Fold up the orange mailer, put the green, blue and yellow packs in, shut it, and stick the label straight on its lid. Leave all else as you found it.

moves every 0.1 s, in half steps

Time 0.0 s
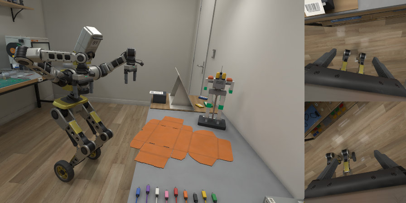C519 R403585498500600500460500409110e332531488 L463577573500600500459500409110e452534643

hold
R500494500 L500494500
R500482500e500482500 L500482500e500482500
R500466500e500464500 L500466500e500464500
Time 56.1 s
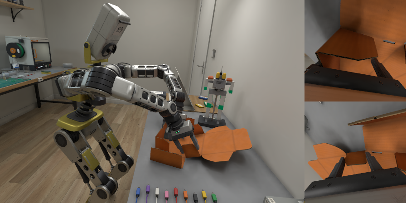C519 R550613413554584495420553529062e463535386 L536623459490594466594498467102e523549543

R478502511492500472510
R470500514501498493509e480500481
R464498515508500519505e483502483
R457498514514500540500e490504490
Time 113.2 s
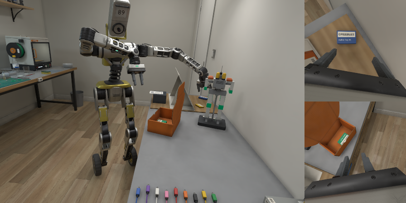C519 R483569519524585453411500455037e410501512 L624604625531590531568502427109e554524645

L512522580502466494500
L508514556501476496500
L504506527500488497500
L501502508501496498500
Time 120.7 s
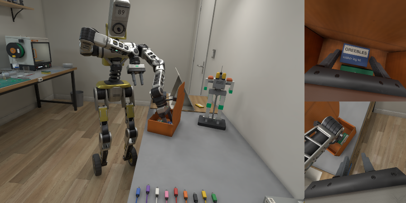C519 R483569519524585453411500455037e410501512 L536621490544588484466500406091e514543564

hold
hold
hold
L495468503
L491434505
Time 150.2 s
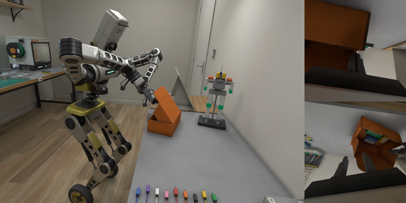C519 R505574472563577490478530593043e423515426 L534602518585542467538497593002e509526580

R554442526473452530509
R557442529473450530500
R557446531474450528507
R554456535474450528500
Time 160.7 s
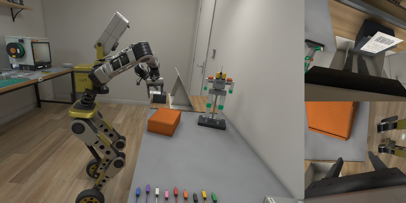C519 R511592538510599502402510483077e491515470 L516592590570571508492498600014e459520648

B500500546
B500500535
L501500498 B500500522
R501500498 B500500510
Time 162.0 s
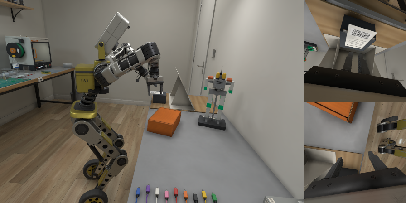C519 R511592549510599503405510472077e499515480 L516589605570571506500492600018e442520656

L559462533517562501505
L551462532515558497500e457476508
L538464529512548495500e470472499
L531466525512542495500e477488502
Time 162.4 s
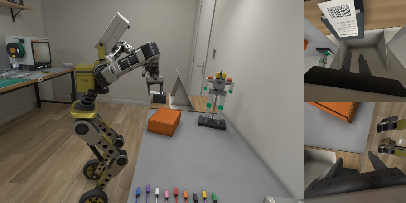C519 R511592549510599503405510472077e499515480 L526581611569570485538481590022e433516659

L527468527512542492505e480518518
L511470530512544489500e470552540
L493472533513546487500e464576550
L480478530514550486504e460580545
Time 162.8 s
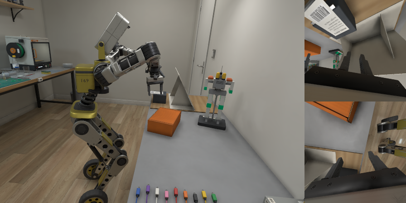C519 R511592549510599503405510472077e499515480 L528575617568567471561471574027e427526666

L454502514517558480500
L426528496517566473500
L417544481517568467500
L425552472514566465500
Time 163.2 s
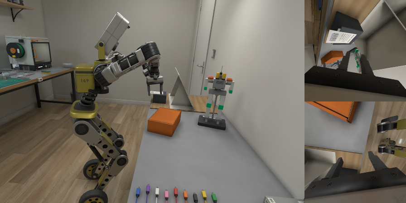C519 R511592549510599503405510472077e499515480 L514579618561560448579451536031e414543673

L434554467512560463500
L441550467509554464500
L455540473507542469500
L468530482503530477500
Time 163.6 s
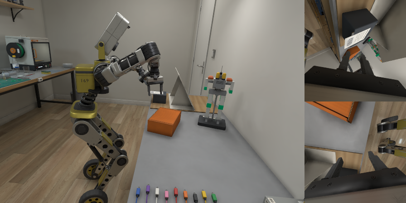C519 R511592549510599503405510472077e499515480 L501590611550549428570428500031e406552674

L483518489503516487500
L494506495501506496500
hold
hold
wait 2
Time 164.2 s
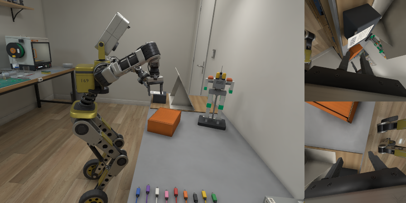C519 R511592549510599503405510472077e499515480 L499591610548547426567426496031e406553674

L501524498
L505546494
L513550485
L519544474
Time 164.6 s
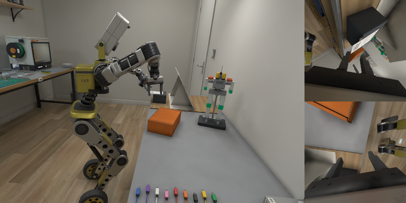C519 R511592549510599503405510472077e499515480 L500599608548547426567426496031e409555674

L519534471
L516518477e534498497
L515498489
L514482496500498500491
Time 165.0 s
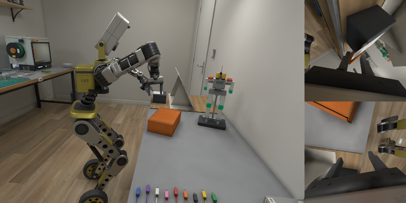C519 R511592549510599503405510472077e499515480 L504603603548547426567426496031e416555673

L508478499
L507476501501500498488
L504486501
hold
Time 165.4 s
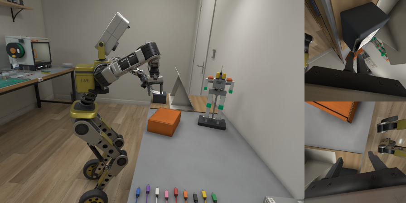C519 R511592549510599503405510472077e499515480 L505599603548547426567426496011e416553673

hold
L498498499500500500489
hold
L497500500
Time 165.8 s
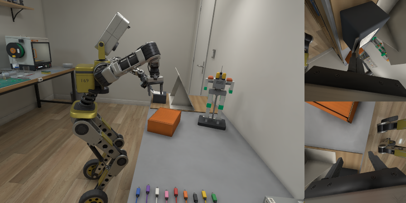C519 R511592549510599503405510472077e499515480 L505599603548548426567426496000e416553673

hold
hold
hold
R501496470504506501490 L507468501
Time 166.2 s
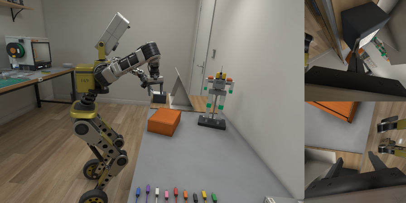C519 R511592549510599503405510472077e499515480 L505599603548548426567426496000e416553673

R504490436507512501474 L514428499
R508486405509516502500 L512402492
R509484391512520505485 L505394478
R510484384512522505500 L502418437e528456492
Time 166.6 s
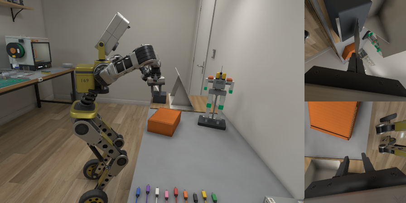C519 R513590531509599509402510484036e492519457 L507580601548548427567426496000e416547673

R509484383512522505487e433562377 L507454394e559444482
R511486382513522503500e425580386 L512478375e581434468
R511490382512522502491 L515486372500502500500e593426453
R510496381510522503500 L516492373499506502500e599422434
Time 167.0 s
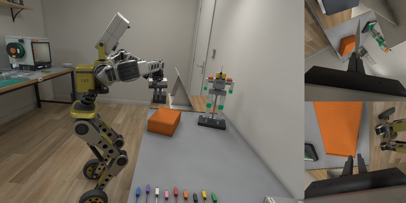C519 R515587505509598518400509502014e475535432 L509573576548548426567426495000e433533666

R510500381512522505495 L518496375499508502500e597424417
R511506380512524505500 L521498374499510502500
R511508380510524503500 L520500372500512503500
R513510381510522503500 L522504373500512503500
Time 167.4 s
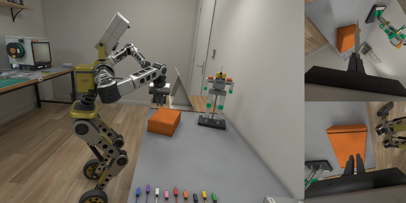C519 R517587479510596526402505520008e458556421 L513572548541549423568427490000e454520646

R511510382512522505492 L523504374500512500500
R510508400509518505500 L525506375499512502500
R508506421506514502500 L526508374500512503500
R506502455502508501500 L528510375500512503500
